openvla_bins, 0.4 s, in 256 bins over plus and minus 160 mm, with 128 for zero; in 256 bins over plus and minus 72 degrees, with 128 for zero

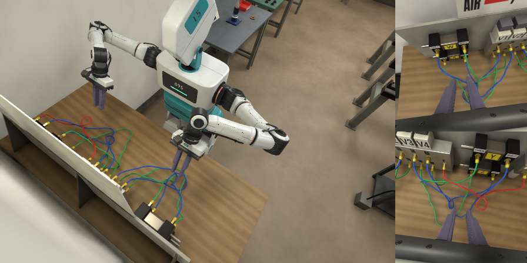R -488 -130 1077, -28 76 58, -82 -50 26, 26. L -80 160 875, -33 79 51, -82 -51 26, 26. Base. Camera 1095, 9 -57 -82

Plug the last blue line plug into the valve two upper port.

128 128 128 128 128 128 51 132 129 127 128 128 128 51 128 128 128
